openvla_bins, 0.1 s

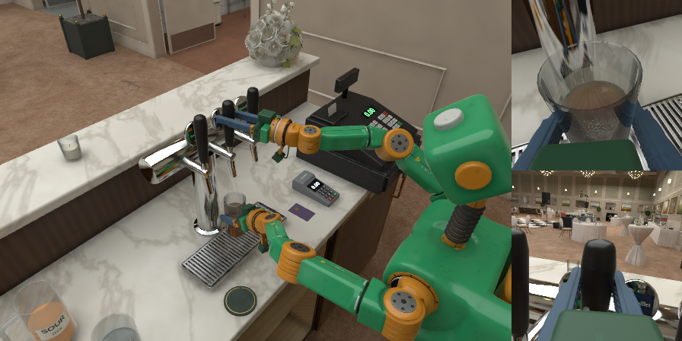R -78 -140 965, -90 -29 34, 44 -54 72, 31. L -71 133 1181, -51 -5 86, 81 -35 47, 63. Camera 959, 1 -79 -62

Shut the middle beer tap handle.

127 128 129 128 128 128 228 127 132 124 128 127 127 167
